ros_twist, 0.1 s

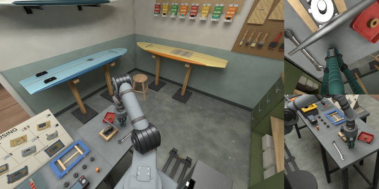R 486 -305 15, 0 0 -100, 98 18 0, 16. Base. Camera -9 100 852, 46 -63 -63, -81 -59 0

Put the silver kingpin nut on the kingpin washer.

twist: {linear: {x: 0.001, y: 0.001, z: 0.038}, angular: {x: 0.00, y: 0.00, z: 0.00}}
gripper: {position: 0.008}
cmd_vel: {linear: {x: 0.000, y: 0.000}, angular: {z: 0.00}}
